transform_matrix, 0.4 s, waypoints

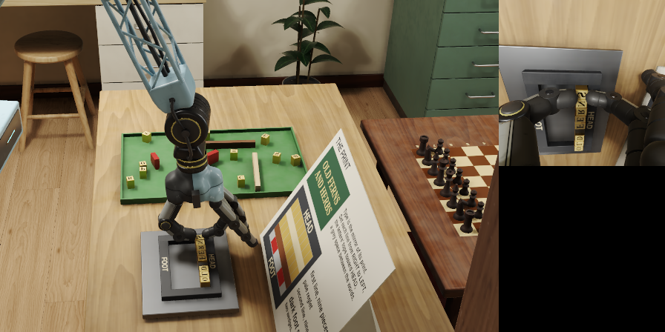R 587 -1 39, 7 1 -100, 98 16 7, 10, tips 0 -18 158, 30 94 176, 0 15 161, -30 105 172. Camera 698 -1245 1030, -1 84 -55, 100 3 3
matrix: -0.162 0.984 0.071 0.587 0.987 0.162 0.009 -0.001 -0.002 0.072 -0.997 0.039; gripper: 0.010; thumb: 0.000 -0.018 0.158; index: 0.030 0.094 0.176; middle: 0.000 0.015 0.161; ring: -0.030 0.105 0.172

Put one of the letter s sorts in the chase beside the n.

matrix: -0.162 0.984 0.072 0.587 0.987 0.162 0.009 0.002 -0.002 0.072 -0.997 0.057; gripper: 0.014; thumb: 0.000 -0.019 0.158; index: 0.030 0.099 0.173; middle: 0.000 0.017 0.161; ring: -0.030 0.104 0.172
